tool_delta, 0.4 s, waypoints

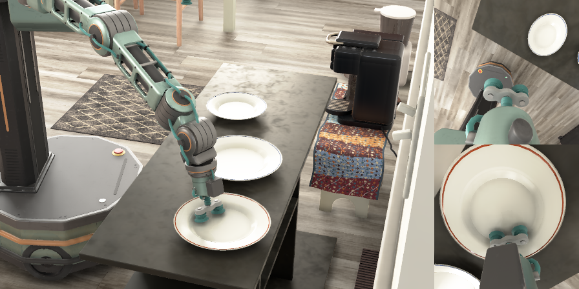R -10 942 1315, 15 97 -18, -76 0 -65, 40. L -80 675 1993, 0 100 0, -5 0 -100, 40. Camera 1586, 0 50 87, 100 -1 0

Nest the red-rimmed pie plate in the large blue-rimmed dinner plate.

R445500491500474500500 L500500500
